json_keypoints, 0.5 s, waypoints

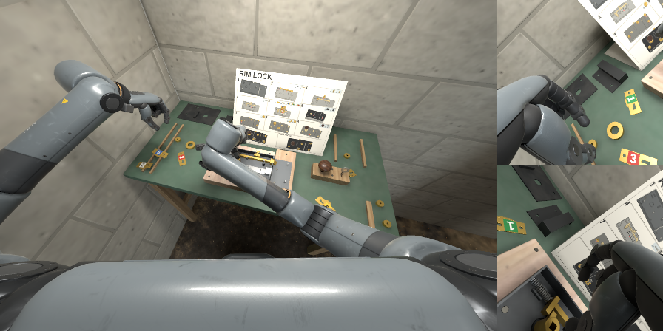R 535 33 947, 5 -20 -98, 100 -4 6, 30, tips 17 14 111, 27 76 109, 6 44 74, -13 41 67. L 562 300 1053, -1 1 -100, -91 42 1, 11, tips 17 -27 124, 25 -65 125, 6 -44 75, -13 -40 67. Base. Camera 120 -1 1452, 55 -1 -84, -1 -100 0
{"right": {"points": [529.5, 56.7, 1064.3, 510.1, 34.3, 945.4, 559.9, 32.2, 948.1], "thumb": [17.0, 13.8, 111.0], "index": [26.6, 76.1, 109.5], "middle": [5.6, 44.2, 74.3], "ring": [-13.1, 40.6, 67.0]}, "left": {"points": [563.3, 298.4, 1172.7, 548.0, 306.4, 1052.9, 576.4, 293.2, 1052.5], "thumb": [16.6, -26.8, 123.9], "index": [25.2, -65.5, 125.0], "middle": [5.6, -43.7, 74.6], "ring": [-13.1, -40.3, 66.9]}, "base": [0.0, 0.0, 0.000]}

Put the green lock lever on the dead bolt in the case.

{"right": {"points": [590.5, 149.2, 1063.1, 585.5, 120.2, 944.6, 626.5, 136.6, 947.2], "thumb": [17.0, 16.5, 107.3], "index": [26.2, 76.0, 109.0], "middle": [5.6, 44.2, 74.6], "ring": [-13.1, 40.4, 67.0]}, "left": {"points": [563.8, 298.6, 1172.7, 548.7, 306.4, 1053.0, 576.6, 293.4, 1052.6], "thumb": [16.5, -26.9, 123.9], "index": [24.7, -64.9, 124.9], "middle": [5.6, -43.5, 74.3], "ring": [-13.2, -40.2, 66.6]}}
